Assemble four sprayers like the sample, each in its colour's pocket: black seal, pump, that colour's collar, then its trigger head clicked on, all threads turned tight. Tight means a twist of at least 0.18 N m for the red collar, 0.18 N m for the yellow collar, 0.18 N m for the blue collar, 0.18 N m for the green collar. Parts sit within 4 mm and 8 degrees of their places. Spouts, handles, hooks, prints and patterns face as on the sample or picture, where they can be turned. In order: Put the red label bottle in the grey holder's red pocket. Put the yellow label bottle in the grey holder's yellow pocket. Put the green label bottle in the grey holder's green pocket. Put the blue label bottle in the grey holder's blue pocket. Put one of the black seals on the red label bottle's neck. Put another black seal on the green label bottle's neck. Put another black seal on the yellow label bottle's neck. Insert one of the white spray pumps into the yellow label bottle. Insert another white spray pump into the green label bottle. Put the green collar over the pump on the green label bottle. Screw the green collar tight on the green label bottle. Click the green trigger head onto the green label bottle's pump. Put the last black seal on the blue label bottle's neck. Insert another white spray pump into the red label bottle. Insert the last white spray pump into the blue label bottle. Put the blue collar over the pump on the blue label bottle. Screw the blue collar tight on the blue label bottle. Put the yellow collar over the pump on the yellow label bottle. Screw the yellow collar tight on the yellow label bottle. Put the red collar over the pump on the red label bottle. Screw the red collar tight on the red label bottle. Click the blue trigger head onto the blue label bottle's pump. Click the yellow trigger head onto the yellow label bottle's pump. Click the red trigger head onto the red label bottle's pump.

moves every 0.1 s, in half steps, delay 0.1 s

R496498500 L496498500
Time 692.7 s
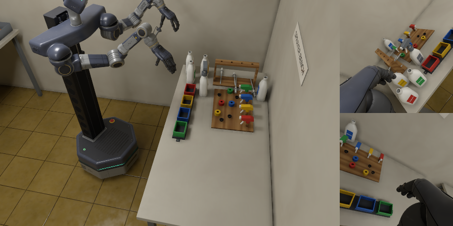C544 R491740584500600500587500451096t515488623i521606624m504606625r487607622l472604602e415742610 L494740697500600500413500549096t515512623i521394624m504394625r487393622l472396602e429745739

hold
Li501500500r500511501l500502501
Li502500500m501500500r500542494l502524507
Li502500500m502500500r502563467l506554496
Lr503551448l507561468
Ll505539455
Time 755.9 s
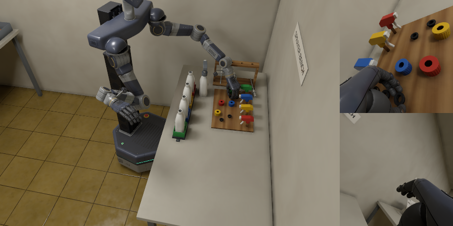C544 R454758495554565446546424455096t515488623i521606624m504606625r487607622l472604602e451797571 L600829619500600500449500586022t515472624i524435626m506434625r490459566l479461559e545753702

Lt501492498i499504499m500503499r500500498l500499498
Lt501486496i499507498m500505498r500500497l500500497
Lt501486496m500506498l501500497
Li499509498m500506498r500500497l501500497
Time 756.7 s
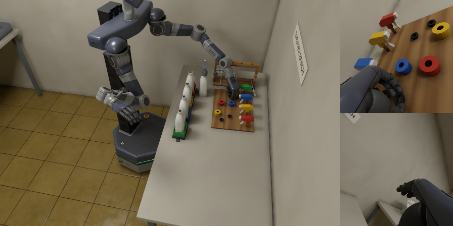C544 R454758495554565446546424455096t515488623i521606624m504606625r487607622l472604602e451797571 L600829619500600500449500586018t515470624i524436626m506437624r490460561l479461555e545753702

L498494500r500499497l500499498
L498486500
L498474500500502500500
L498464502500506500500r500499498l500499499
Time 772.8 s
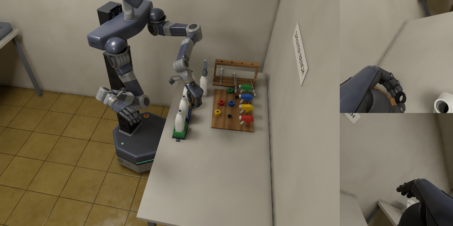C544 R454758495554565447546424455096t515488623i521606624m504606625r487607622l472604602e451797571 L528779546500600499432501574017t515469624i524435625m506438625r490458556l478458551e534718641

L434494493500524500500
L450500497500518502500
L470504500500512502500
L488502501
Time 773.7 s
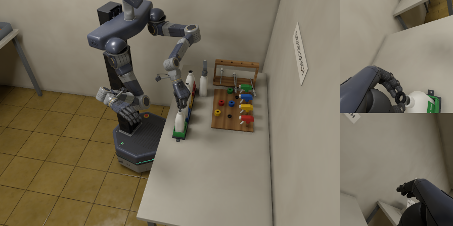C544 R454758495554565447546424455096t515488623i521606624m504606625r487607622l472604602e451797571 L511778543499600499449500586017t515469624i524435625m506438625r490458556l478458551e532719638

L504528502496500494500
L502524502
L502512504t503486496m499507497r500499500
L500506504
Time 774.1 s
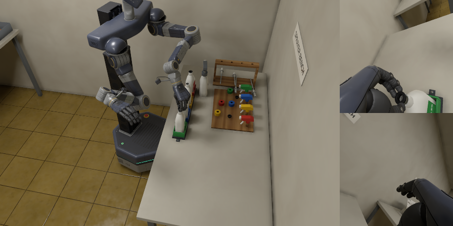C544 R454758495554565447546424455096t515488623i521606624m504606625r487607622l472604602e451797571 L512782543502600498449503586017t515469624i524435625m506438625r490458556l478458551e532721638

L500504504
L500504502
hold
L498502502
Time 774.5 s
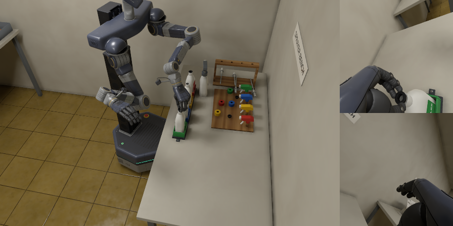C544 R454758495554565447546424455096t515488623i521606624m504606625r487607622l472604602e451797571 L512784543502600498449503586017t516469624i524435625m506439625r490457556l478458551e532722638

L498502504e496494496
L500500504500494498500t500486496i499509498m500505498
L500500502500488500500
L498500502500480500500
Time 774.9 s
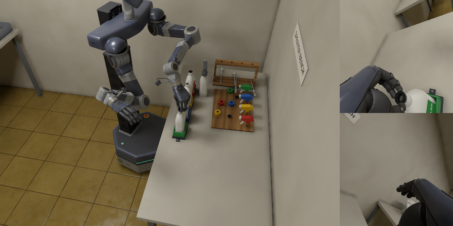C544 R454758495554565447546424455096t515488623i521606624m504606625r487607622l472604602e451796571 L512784543503600498447503585017t516469624i524435625m506439625r490457556l478458551e532721638

L498500504500476500500
L498502504500472500500
L498502502500468500500
L498502502500468500500
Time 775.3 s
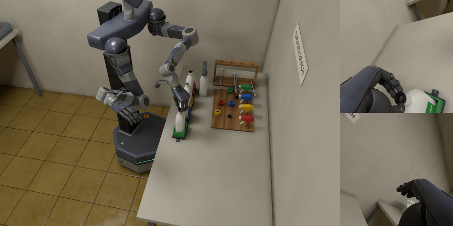C544 R454758495554565447546424455096t515488623i521606624m504606625r487607622l472604602e451797571 L512784543503600498431503572017t514469624i524435626m506439625r490457556l478458551e528721634

L500502502500470498500e473496478
L500502504500472498500
L498502504500476500500t503486496i498508497
hold
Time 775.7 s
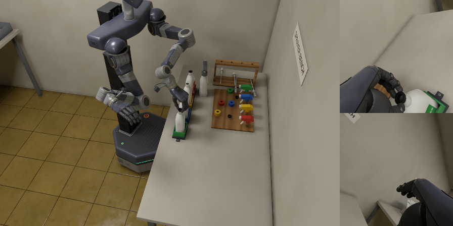C544 R454758495554565447546424455096t515488623i521606624m504606625r487607622l472604602e451797571 L512785543504600499417504555017t514469624i524436626m506439625r490457556l478458551e523721629

hold
L500502504500500500500
hold
hold
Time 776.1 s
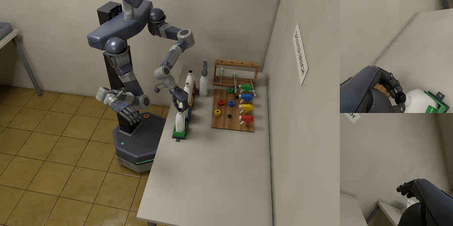C544 R454758495554565446546424455096t515488623i521606624m504606625r487607622l472604602e451797571 L512785543503600499415504552017t515469624i524435625m506439625r490457556l478458551e522721628

L500506502
L500508502502500502500
L500510504
L500512504
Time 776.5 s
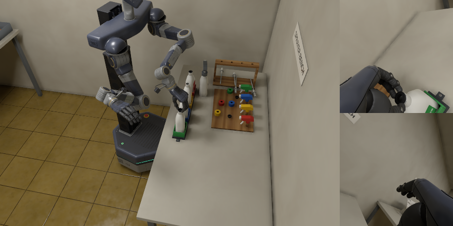C544 R454758495554565446546424455096t515488623i521606624m504606625r487607622l472604602e451797571 L512785543503600499415503552017t515470624i523436625m506439624r490457556l478458551e522721628

hold
hold
L500508504t502489497i499506498m500503499
L500506504t501496499i500502499m500501500
L498504504t500501500i500499500m500499500
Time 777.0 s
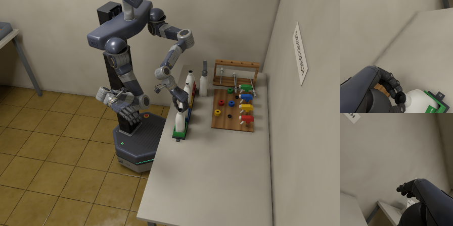C544 R454758495554565447546424455096t515488623i521606624m504606625r487607622l472604602e451797571 L512785543503600499415503552017t515470624i523436625m506440623r490457556l478458551e522721628

L498500504t500502500i500498500m500498500
L498490504t500503500i500496501m500496501
L500478502t500504500i500496500m500495501
L500472502t500507500i500493500m500491501r500501502l500502504
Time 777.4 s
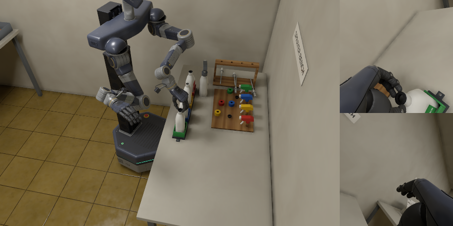C544 R454758495554565447546424455096t515488623i521606624m504606625r487607622l472604602e451797571 L512784543503600500415502552023t515473624i524433625m506437624r490457556l478458551e522721628

L500472504i500496500m500492501r500502506l500501503
L500474504r500501504l501502506
L500476502i500499500m500497500r500501503l501501503
L500484502r500500502l500500502
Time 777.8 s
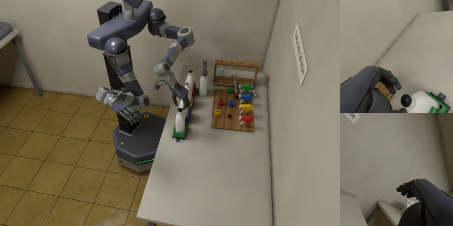C544 R454758495554565446546424455096t515488623i521606624m504606625r487607622l472604602e451797571 L512778543503600500415502552036t515479624i524428625m506428625r490459561l478460555e522719629

Lr500500502l500500502
Lr500500502
Lr500500502
Lr500500502l500500502
Lr500500502
Ll501500501
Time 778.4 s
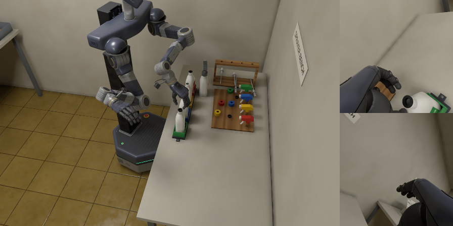C544 R454758495554565447546424455096t515488623i521606624m504606625r487607622l472604602e451797571 L512777543503600500415502552037t515480624i524427625m506427625r490459565l478461559e522718629

L498500504
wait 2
L500500502
hold
L504496504t501497499
L511488509t501492499i500502500m500502500r500500499l500500499e506488506
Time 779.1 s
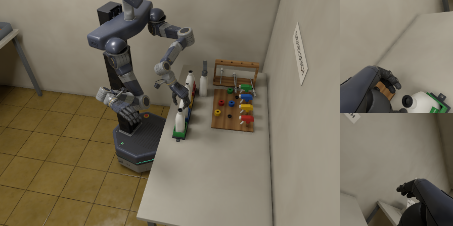C544 R454758495554565447546424455096t515488623i521606624m504606625r487607622l472604602e451797571 L512777543503600500415502552037t515480624i524427625m506427625r490459565l479461559e522718629

L525488514t500498500i500500501m501500500r500501500l500501500
L539496517t500494500i500503500m500503500r500500499l500500499
L551504520t500504501i500500501m500500501r500500501l500500501
L560512524i500499500r500500501
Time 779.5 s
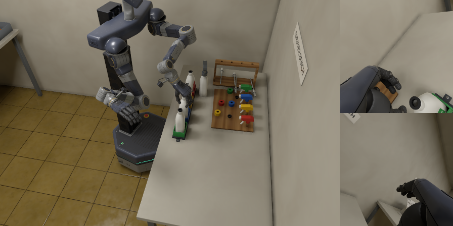C544 R454758495554565447546424455096t515488623i521606624m504606625r487607622l472604602e451796571 L517776545503600500415502552032t515475624i524428626m506428625r490460565l479461559e525717632

L570518529500498500500i500499500e534506532
L580524532500496500500m500499500e535508539
L586528532500492500500e533514538
L588534534500484502500e528518532
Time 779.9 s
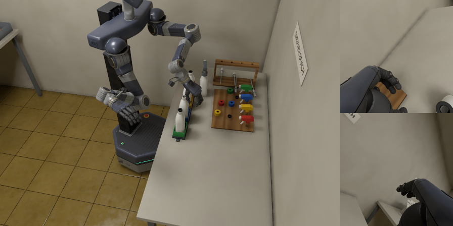C544 R454758495554565447546424455096t515488623i521606624m504606625r487607622l472604602e451797571 L530779550503600500414502551035t515478625i524428626m506428626r490460566l479461560e533718640

L588536534498480502500e524522528
L588540534498478500500e519524521
L586546532500476500500
L582550530500474500500
